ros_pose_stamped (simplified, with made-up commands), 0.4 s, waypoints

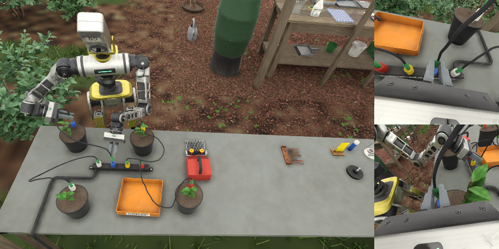R 317 -210 220, 6 91 -42, 100 -7 0, 12. L 554 -12 125, 75 -27 -60, -34 -94 0, 12. Base. Camera 1342 114 1295, -61 22 -76, 24 97 9
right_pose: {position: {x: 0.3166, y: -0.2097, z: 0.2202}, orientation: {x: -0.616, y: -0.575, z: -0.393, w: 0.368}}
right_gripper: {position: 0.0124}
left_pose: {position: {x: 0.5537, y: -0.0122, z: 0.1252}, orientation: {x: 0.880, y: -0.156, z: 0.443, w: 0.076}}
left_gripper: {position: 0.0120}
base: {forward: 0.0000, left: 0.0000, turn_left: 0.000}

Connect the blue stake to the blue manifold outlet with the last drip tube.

right_pose: {position: {x: 0.3178, y: -0.2123, z: 0.2019}, orientation: {x: -0.616, y: -0.572, z: -0.393, w: 0.372}}
right_gripper: {position: 0.0003}
left_pose: {position: {x: 0.5539, y: -0.0133, z: 0.1064}, orientation: {x: 0.880, y: -0.155, z: 0.443, w: 0.081}}
left_gripper: {position: 0.0000}
